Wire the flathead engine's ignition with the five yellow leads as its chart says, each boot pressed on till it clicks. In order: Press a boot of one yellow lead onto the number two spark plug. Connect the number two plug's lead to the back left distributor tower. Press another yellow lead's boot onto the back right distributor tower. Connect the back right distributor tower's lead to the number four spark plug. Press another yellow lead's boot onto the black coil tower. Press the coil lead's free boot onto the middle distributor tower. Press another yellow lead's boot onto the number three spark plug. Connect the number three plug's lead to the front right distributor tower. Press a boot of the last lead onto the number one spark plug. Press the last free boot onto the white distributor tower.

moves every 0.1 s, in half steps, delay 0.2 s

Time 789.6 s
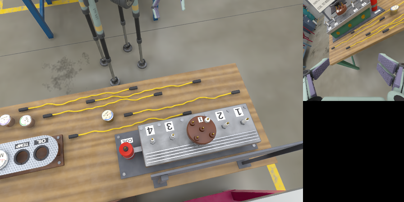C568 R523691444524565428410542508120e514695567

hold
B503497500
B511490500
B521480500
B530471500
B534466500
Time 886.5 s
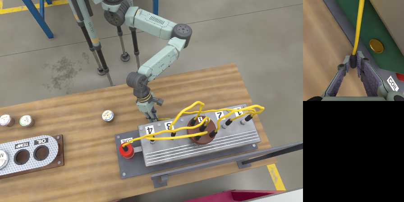C568 R504748332530587460463472411017e538712428

R500474508500500498500
R501446518498502492500
R507412524495508482500
R519394527491512474500
R535380519489514470500
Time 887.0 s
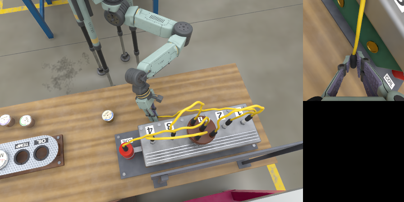C568 R504742333531586459462472412017e538709429

R552380512489514466500
R568382503489516464500
R580388493489516464500
R595396482487516463500
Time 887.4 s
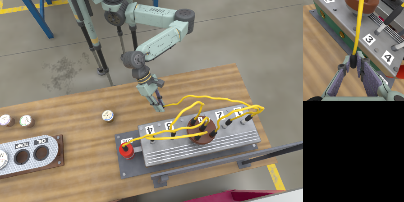C568 R512716338546573449446477419017e540695436

R599406474487514463500
R606416464485514463500
R604428454487516463500
R598448446487516465500
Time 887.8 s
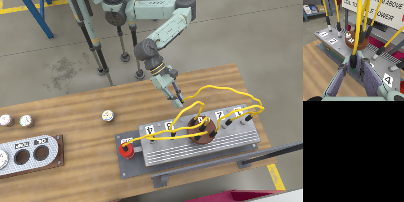C568 R532695334556555438433487427017e541686446

R589468440489512470500
R570488443491508480500
R546502454494506490500
R523506473
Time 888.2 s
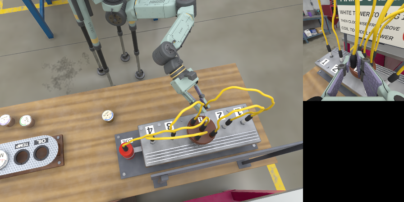C568 R552685322560537429424498435017e541686449

R506504490
R500502498500500500500
R498502500
hold
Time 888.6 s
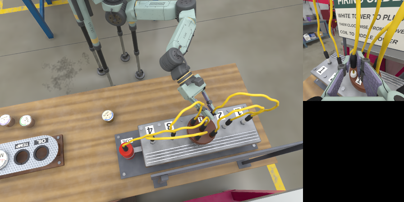C568 R556685318560534427423499436017e541688447

hold
hold
hold
R498500500
hold
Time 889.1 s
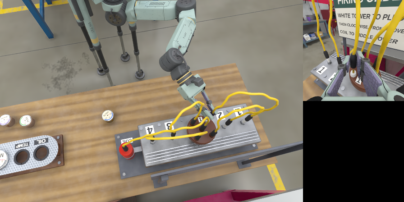C568 R556685318560534427423499436017e541688447

hold
hold
R500514500
R500528500
R502530498
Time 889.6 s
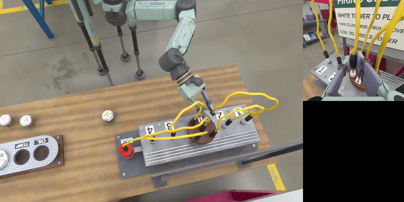C568 R556685318560534427423499436017e541688447

R502522498
R500518500
R500520502
R500520500
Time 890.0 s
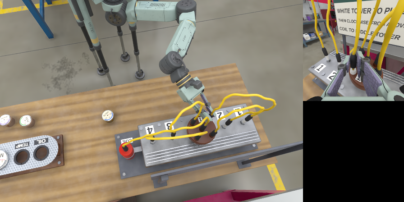C568 R556690318560534427423499436017e542691447

R500526500
R500532500
R500540500
R500540498
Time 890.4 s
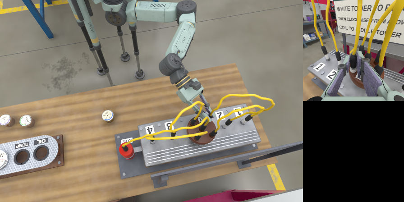C568 R556693318560532427423499436017e543693447

hold
R500532498506500504500
hold
R500530498
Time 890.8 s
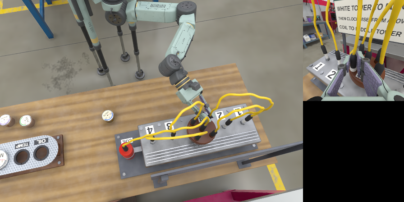C568 R556694318561531427423499436017e543695447

R500516500e498490500
R500502500506500504511
R498500500
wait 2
R502500500
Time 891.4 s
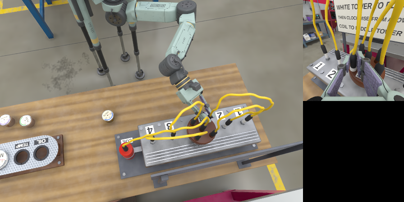C568 R556694318560533427423499436020e543693447

hold
hold
hold
hold
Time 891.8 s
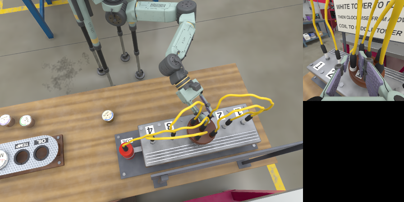C568 R556694318560534427423499436028e543693447

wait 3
R489490516
R475480533
R460468548
R452462556
R449460562e498468540
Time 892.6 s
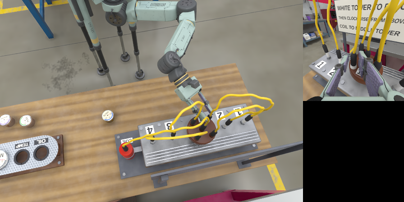C568 R553692321560534427423499436028e543692450

R452460560
R460468548
R471478535
R483488517
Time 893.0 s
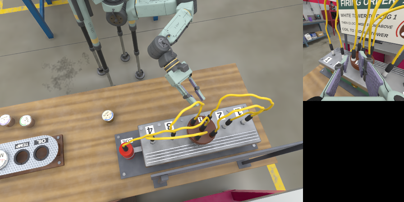C568 R543684333560533427423499436028e543687458

hold
R500500500
hold
hold
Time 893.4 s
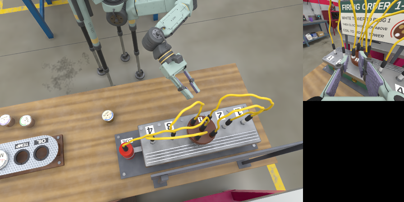C568 R539681338560534427423499436028e542684460

hold
hold
hold
hold
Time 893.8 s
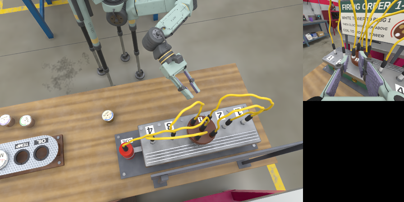C568 R539681338560534427423499436028e542685460

hold
hold
hold
hold
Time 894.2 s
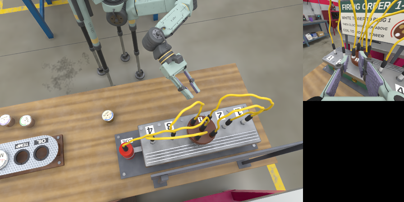C568 R539681338560534427423499436028e542685460

done
